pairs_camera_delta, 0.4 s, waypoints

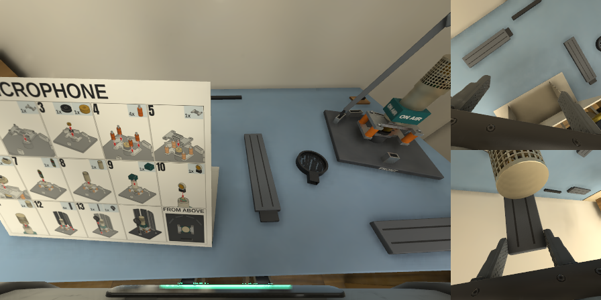R 453 -259 292, -58 -12 80, -75 45 -48, 57. L -196 -268 221, 18 48 86, 70 55 -45, 110. Base. Head 0 50. Camera 358, 0 -64 -77

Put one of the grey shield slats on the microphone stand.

R: position x=+0 y=+2 z=+2 rotation rx=+0.1 ry=+0.0 rz=-0.1 grip=-8 | L: position x=+0 y=+0 z=+0 | base forward=+0 left=+0 turn_left=+0.0
